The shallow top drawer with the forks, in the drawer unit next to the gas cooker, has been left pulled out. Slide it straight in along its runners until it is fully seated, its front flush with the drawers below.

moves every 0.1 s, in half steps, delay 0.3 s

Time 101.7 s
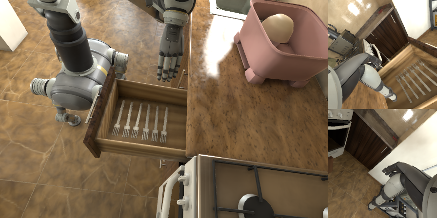C558 R402578322500600500489500401081t513490603i518589604m503590605r489590602l476588586e325532340 L512593344500600500511500599081t513510603i518411604m503411605r489410602l476412586e514598427

hold
L494500496
L484502491503498501500
L467504483503498503500
L448506471505496507500
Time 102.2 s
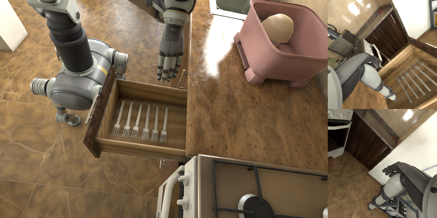C558 R402578322500600500489500401081t513490603i518589604m503590605r489590602l476588586e325532340 L512593343500600500511500599081t513510603i518411604m503411605r489410602l476412586e514598427

L431510456505496509500
L421516447504496509500
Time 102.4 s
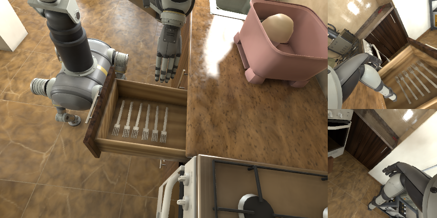C558 R402578322500600500489500401081t513490603i518589604m503590605r489590602l476588586e325532340 L510593342499600501510499599081t513510603i518411604m503411605r489410602l476412586e515598426

L416522445502494512500
L416524445501494514500
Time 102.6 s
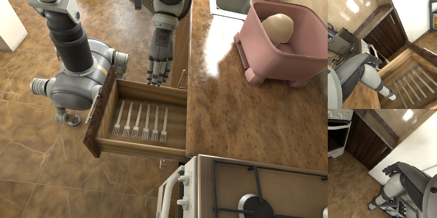C558 R402578322500600500489500401081t513490603i518589604m503590605r489590602l476588586e325532340 L500594337496600504509497600081t513510603i518411604m503411605r489410602l476412586e518595421

L417528447501494514500
L416534449499494515500
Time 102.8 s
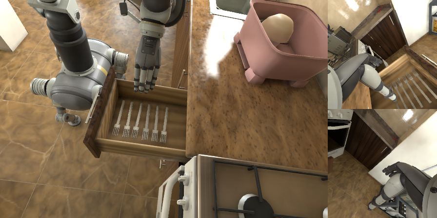C558 R402578322500600500489500401081t513490603i518589604m503590605r489590602l476588586e325532340 L491597331491600505506496600081t513510603i518411604m503411605r489410602l476412586e520592416

L416538455498494516500
L416542462496494517500
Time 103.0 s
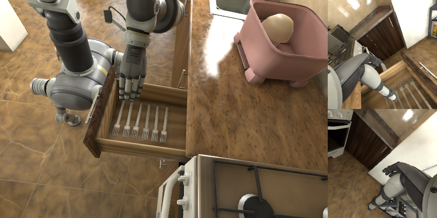C558 R402578322500600500489500401081t513490603i518589604m503590605r489590602l476588586e325532340 L481600325486599506504495600081t513510603i518411604m503410605r489410602l476412586e523589409

L416550471494492517500
L415556480494490517500
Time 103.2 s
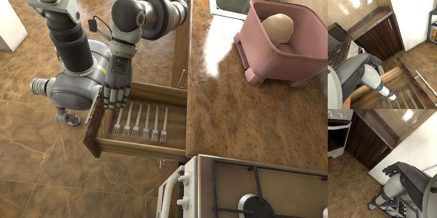C558 R402578322500600500489500401081t513490603i518589604m503590605r489590602l476588586e325532340 L472604320480598505502495600081t513510603i518411604m503410605r489410602l476412586e524586403

L415560492492488518500
L417564507491486516500
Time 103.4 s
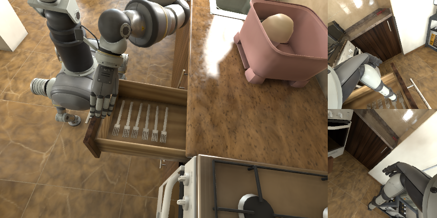C558 R402578322500600500489500401081t513490603i518589604m503590605r489590602l476588586e325532340 L462609317474597503500497600081t513510603i518411604m503410605r489410602l476412586e524586398

L423566523491484516500
L430568536491482516500
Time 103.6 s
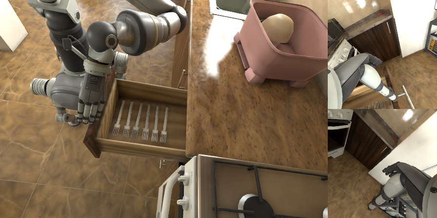C558 R402578322500600500489500401081t513490603i518589604m503590605r489590602l476588586e325532340 L453616316468595499495499600081t513510603i518411604m503410605r489410602l476412586e520593396

L435568547491478514500
L442568555490474513500
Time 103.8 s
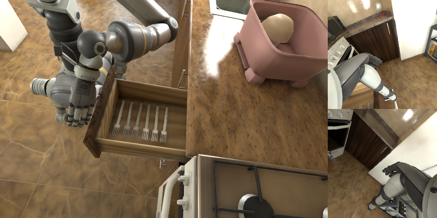C558 R402578322500600500489500401081t513490603i518589604m503590605r489590602l476588586e325532340 L446621317464593496491501600081t513510603i518411604m503410605r489410602l476412586e516599396

L450566558491472510500
L458562557493468509500
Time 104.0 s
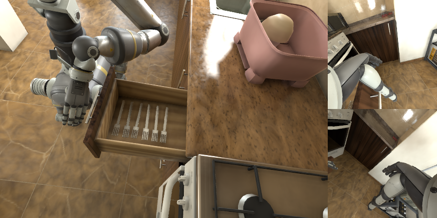C558 R402578322500600500489500401081t513490603i518589604m503590605r489590602l476588586e325532340 L436631323458590488481504598081t513510603i518411604m503410605r489410602l476412586e505613407

L468554549494464507500
L478546537497464503500
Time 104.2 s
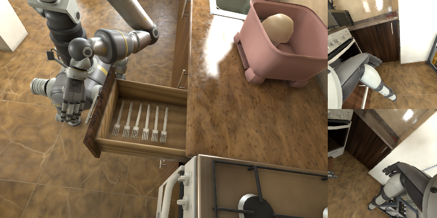C558 R402578322500600500489500401081t513490603i518589604m503590605r489590602l476588586e325532340 L432636328456588482473506596081t513510603i518411604m503410605r489410602l476412586e500616413

L486536520499466503500
L493526505501466502500e424512532
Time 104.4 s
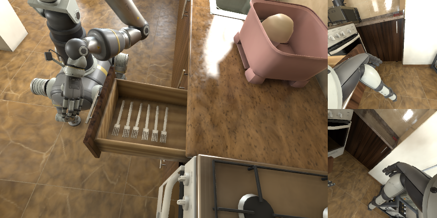C558 R402578322500600500489500401081t513490603i518589604m503590605r489590602l476588586e325532340 L428643334455586475461507592081t513510603i518411604m503410605r489410602l476412586e490621425

L500518494505464502500e447516497
L504512481505464502500e471522469
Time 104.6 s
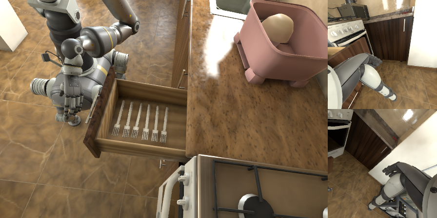C558 R402578322500600500489500401081t513490603i518589604m503590605r489590602l476588586e325532340 L425648337459585466446507584081t513510603i518411604m503410605r489410602l476412586e474624438

L508506477505466502500e483522457
L512502480508470503500e490518459
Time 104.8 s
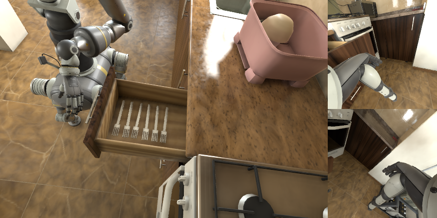C558 R402577322500600500489500401081t513490603i518589604m503590605r489590602l476588586e325532340 L425650337463585462434505575081t513510603i518411604m503410605r489410602l476412586e467626439

L508500488506480504500e495510472
hold
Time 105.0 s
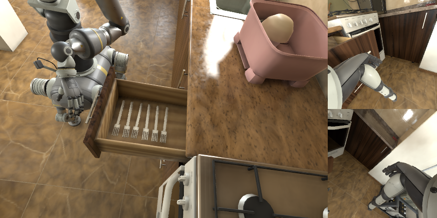C558 R402578322500600500489500401081t513490603i518589604m503590605r489590602l476588586e325532340 L426651335466585460427503568081t513510603i518411604m503410605r489410602l476412586e466627437

hold
L502500499
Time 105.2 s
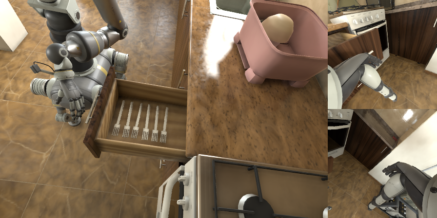C558 R402577322500600500489500401081t513490603i518589604m503590605r489590602l476588586e325532340 L427651333469586459420500560081t513510603i518411604m503410605r489410602l476412586e465629431

L510500498
L521502498
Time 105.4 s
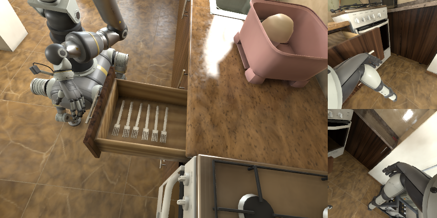C558 R402578322500600500489500401081t513490603i518589604m503590605r489590602l476588586e325532340 L427651333470586459419500559081t513510603i518411604m503410605r489410602l476412586e465630431

L532504498
L540502497
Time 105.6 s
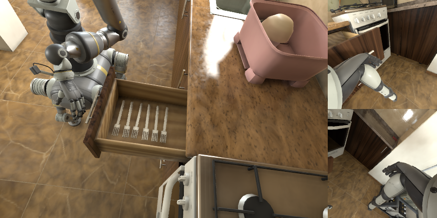C558 R402578322500600500489500401081t513490603i518589604m503590605r489590602l476588586e325532340 L428651332470586459419500559081t513510603i518411604m503410605r489410602l476412586e465629431

L552502495
L565502492e554484500
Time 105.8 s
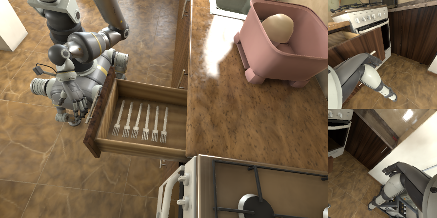C558 R402578322500600500489500401081t513490603i518589604m503590605r489590602l476588586e325532340 L432652332470586459419500559081t513510603i518411604m503410605r489410602l476412586e468629431

L583500491e569476501
L594500489r499497499e575466505
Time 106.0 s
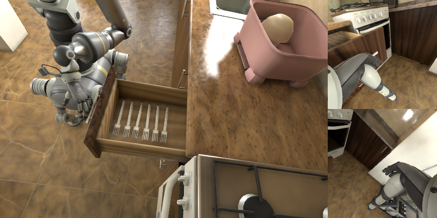C558 R402578322500600500489500401081t513490603i518589604m503590605r489590602l476588586e325532340 L437652332470586459419500559081t513510603i518411604m503410605r491412603l476412586e471627432

L601500489r498496499e575460505
L603500490r498496498e573456506
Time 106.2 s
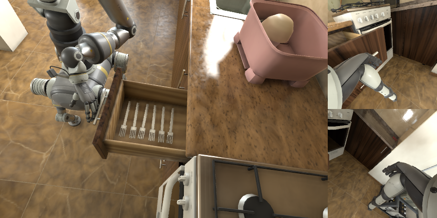C558 R402578322500600500489500401081t513490603i518589604m503590605r489590602l476588586e325532339 L445652331470586459419500559081t513510603i518411604m503410605r491412603l476412586e479625432

L603500490r498496498e569452505
L603498490e564450505
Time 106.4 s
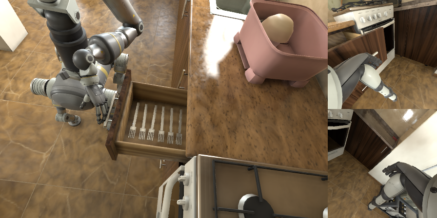C558 R402578322500600500489500401081t513490603i518589604m503590605r489590602l476588586e325532340 L453652330470586459419500559081t513510603i518411604m503410605r490412603l476412586e483623432

L601498490r499496499e560448505
L601500490e555448502
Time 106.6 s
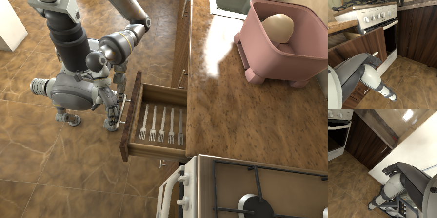C558 R402578322500600500489500401081t513490603i518589604m503590605r489590602l476588586e325532340 L466652328469586459420500559081t513510603i518411604m503410605r489411602l476412586e494616433

L603500490e551448499
L603500490e548450496
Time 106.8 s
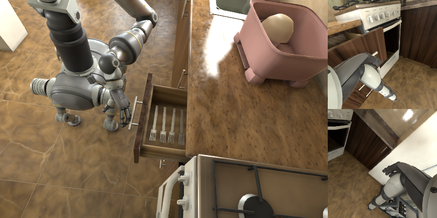C558 R402578322500600500489500401081t513490603i518589604m503590605r489590602l476588586e325532340 L477652327469586459420500559081t513510603i518411604m503410605r489410602l476412586e501610433

L603500490e543450496
L599498489r500497498e538454492
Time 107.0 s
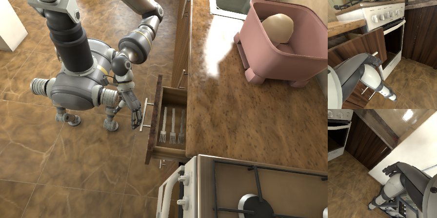C558 R402578322500600500489500401081t513490603i518589604m503590605r489590602l476588586e325532340 L488652326469586459420500559081t513510603i518411604m503410605r489410602l476412586e506605433

L587498492r500498498e533458491
L572500493e528464489
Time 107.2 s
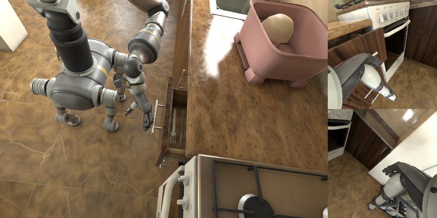C558 R402578322500600500489500401081t513490603i518589604m503590605r489590602l476588586e325532340 L499652325469586459420500559081t513510603i518411604m503410605r489409602l476412586e511599433

L554502494
L539500496
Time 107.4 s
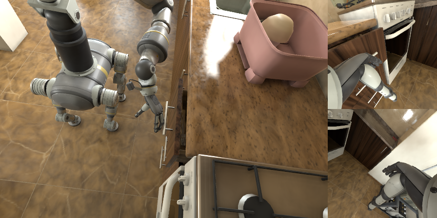C558 R402578323500600500489500401081t513490603i518589604m503590605r489590602l476588586e325532340 L508651323469586459420500559081t513510603i518411604m503410605r490409602l476412586e515595432

L525500499r500499500
L519500499
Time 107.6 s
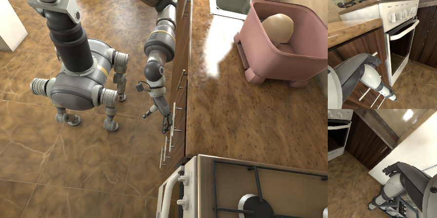C558 R402578322500600500489500401081t513490603i518589604m503590605r489590602l476588586e325532340 L514652323469586459420500559081t513510603i518411604m503410605r489409601l476412586e517592430

L515502501
L514502499r499499500
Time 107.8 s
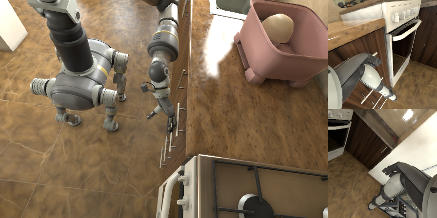C558 R402578322500600500489500401081t513490603i518589604m503590605r489590602l476588586e325532340 L517651322469586459420500559081t513510603i518411604m503410605r490409601l476412586e518591430

L513502499
Lr497495499
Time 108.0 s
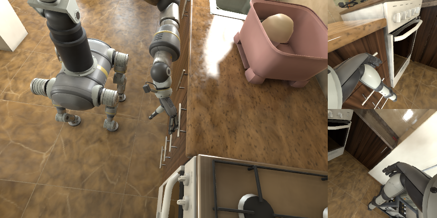C558 R402578322500600500489500401081t513490603i518589604m503590605r489590602l476588586e325532340 L518651322470586459420500559081t513510603i518411604m503410605r490410602l476412586e518590430

Lr496494498
Lr496494498
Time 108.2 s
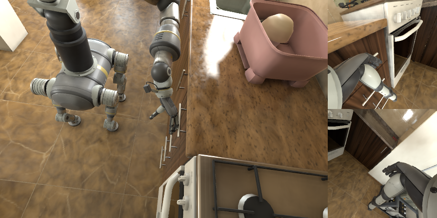C558 R402578323500600500489500401081t513490603i518589604m503590605r489590602l476588586e325532340 L518651322470586459419500559081t513510603i518411604m503410605r491413603l476412586e518590430

Lr496494497
L500504500r495493497
L486502501r495492497
L463500504
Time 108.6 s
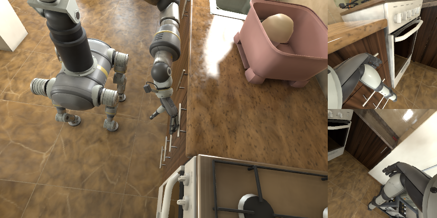C558 R402578322500600500489500401081t513490603i518589604m503590605r489590602l476588586e325532340 L518651322470586459419501559081t513510603i518411604m503411605r491413603l476412586e518590430

L438496507r500499500e483522511
L422490509r502503501e478528509
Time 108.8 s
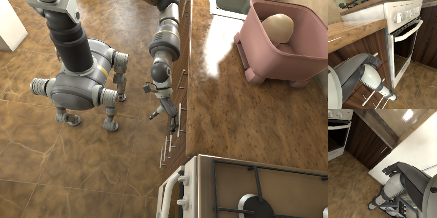C558 R402578322500600500489500401081t513490603i518589604m503590605r489590602l476588586e325532340 L517651322470586459419500559081t513510603i518411604m503411605r488407601l476412586e517591430

L416486509500500500500r503504501e476530509
L421484507
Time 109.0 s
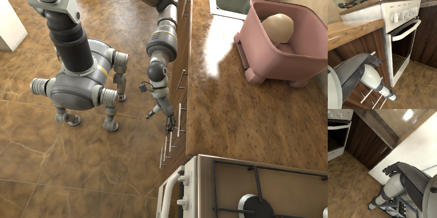C558 R402578322500600500489500401081t513490603i518589604m503590605r489590602l476588586e325532340 L511651323470586459419500559081t513510603i518411604m503411605r487405601l476412586e516594431

L431484505r501502501
L452488504
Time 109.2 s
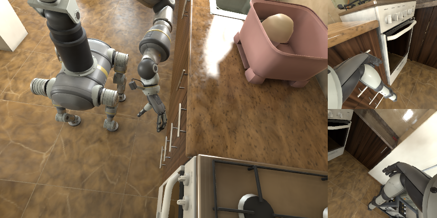C558 R402578322500600500489500401081t513490603i518589604m503590605r489590602l476588586e325532340 L501649324470586459419500559081t513510603i518411604m503411605r489408601l476412586e513597433

L473492502
L488496502
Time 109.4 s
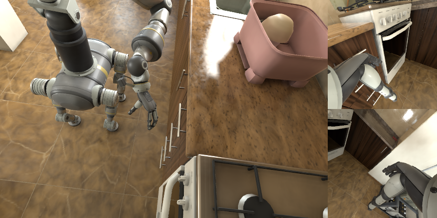C558 R402578322500600500489500401081t513490603i518589604m503590605r489590602l476588586e325532340 L494647325470586459419500559081t513510603i518411604m503411605r489409602l476412586e510600433

L496498501
hold
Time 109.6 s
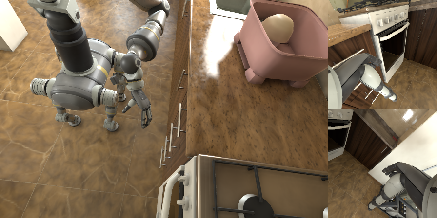C558 R402578322500600500489500401081t513490603i518589604m503590605r489590602l476588586e325532340 L490647325470586459419500559081t513510603i518411604m503411605r490410602l476412586e509602433

hold
hold
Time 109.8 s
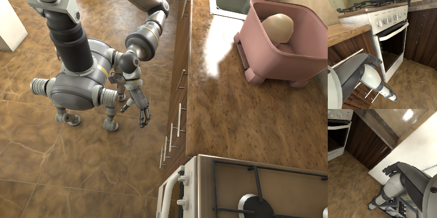C558 R402578322500600500489500401081t513490603i518589604m503590605r489590602l476588586e325532340 L490646326470586459419500559081t513510603i518411604m503411605r490410602l476412586e509602433

hold
hold
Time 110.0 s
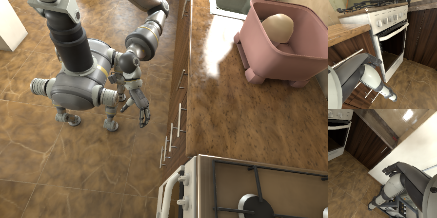C558 R402578322500600500489500401081t513490603i518589604m503590605r489590602l476588586e325532340 L490646326470586459419500559081t513510603i518411604m503411605r490410602l476412586e509602433

hold
hold
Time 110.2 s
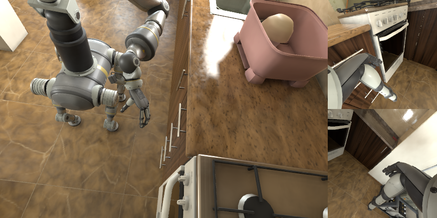C558 R402578322500600500489500401081t513490603i518589604m503590605r489590602l476588586e325532340 L490646326470586459419500559081t513510603i518411604m503411605r490410602l476412586e509602433

hold
hold
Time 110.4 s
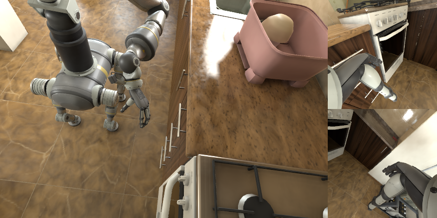C558 R402578322500600500489500401081t513490603i518589604m503590605r489590602l476588586e325532340 L490646326470586459419500559081t513510603i518411604m503411605r490410602l476412586e509602433

done
